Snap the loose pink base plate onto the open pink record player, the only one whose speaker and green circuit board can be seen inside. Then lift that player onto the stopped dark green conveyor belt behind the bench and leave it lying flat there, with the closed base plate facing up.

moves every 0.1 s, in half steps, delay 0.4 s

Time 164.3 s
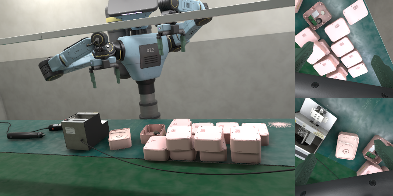C514 R445555535500600500588500548110e377528546 L527525532500600500589499546110e574482587

hold
R511506504500504500500 L510500510500498500500
R530514509500508500500e530526472 L527500524500496500500
R553522515500514500500e551534454 L548500540500494500500
R573530519500520500500e567530443 L563500556500490500500
R585536523500522500500e578522439 L573498566500488500500
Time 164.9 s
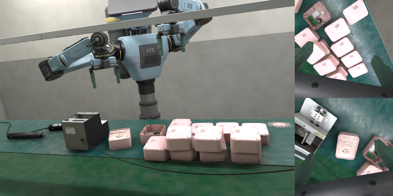C514 R445555535500600500588500547110e377528546 L527525532500600501589499546110e574482587

R592540526500524500500e587514442 L578498571500488500500
R591540528500524500500e586508448 L578500571500488500500
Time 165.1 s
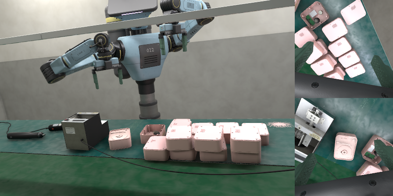C514 R447556536500600501589500545110e380531543 L529525534500600500588499547110e578482589

R590540526500524498500e585498454 L578500571502488500500
R590540526500526498500e586490458 L580500571502488500500
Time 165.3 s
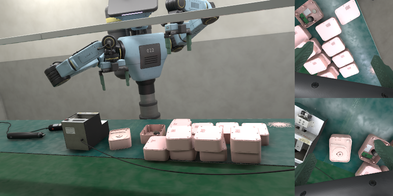C514 R455560538500600501592500538110e387535537 L536526540500600500586499550110e585482594

R592542526500526500500e591486461 L580500571502488500500
R590544526502524500500e592480469 L576500570502488500500
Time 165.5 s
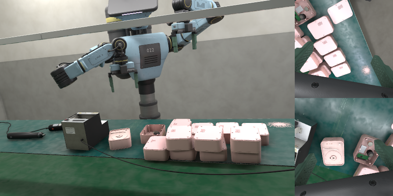C514 R467565541499600500596501528110e396536531 L546525550500600500583500555110e594482601

R588544525502524498500e594494481 L568500563500490500500
R588548525500524498500e594518489 L556498551500492500500
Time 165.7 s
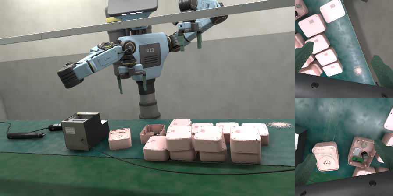C514 R477569544500600500598500519110e406536526 L554526558500600500581500559110e602482610

R586552525500522500500 L539498536502494500500
R584556523500520500500 L522500518
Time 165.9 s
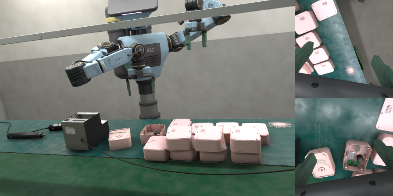C514 R487574547499600500600501510110e416535521 L563526566500600500578500562110e609484619

R581556522500520498500
R581558522500520498500 L500500500
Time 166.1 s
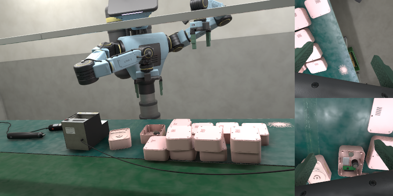C514 R496579550500600500600500501110e426534519 L570526572500600500576500565110e614486628

R580562524500518498500
R573562521500516498500
